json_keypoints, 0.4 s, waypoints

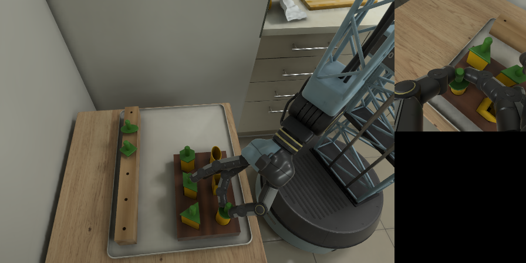R 680 90 136, 74 21 -64, 30 -95 4, 8, tips 0 -18 175, 30 95 176, 0 13 177, -30 98 175. Camera 844 246 709, -25 -53 -81, -92 40 2
{"arm": {"points": [591.3, 64.6, 212.2, 675.9, 103.1, 135.1, 684.4, 76.6, 136.2], "thumb": [0.0, -17.8, 174.9], "index": [30.3, 94.9, 176.3], "middle": [0.0, 13.4, 177.2], "ring": [-30.3, 98.4, 175.2]}}

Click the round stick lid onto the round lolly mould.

{"arm": {"points": [591.0, 64.7, 200.9, 676.9, 98.9, 123.8, 682.9, 79.9, 124.7], "thumb": [0.0, 0.8, 166.6], "index": [30.3, 95.0, 176.5], "middle": [0.0, -15.8, 161.8], "ring": [-30.3, 98.4, 175.3]}}
